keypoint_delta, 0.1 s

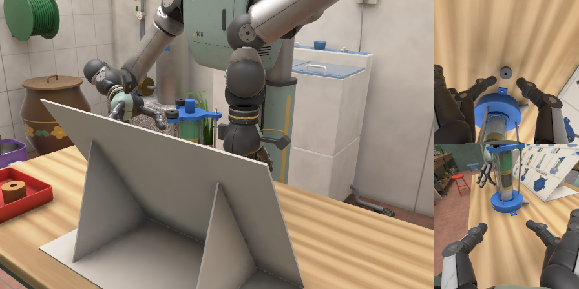R -178 346 1019, 57 34 -74, -79 0 -61, 70, tips 0 -44 145, 23 103 129, 0 43 146, -23 102 129. L 58 389 775, 0 100 0, -48 0 -88, 35, tips 0 27 144, 23 -103 129, 0 -26 146, -23 -96 135. Camera 438, 1 35 94, 100 -2 0

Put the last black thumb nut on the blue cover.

R500500500503500503496500497t500499500i500500500m500500500r500500500 L500503500498499497503499504t500500500i500501501m500500500r500497497
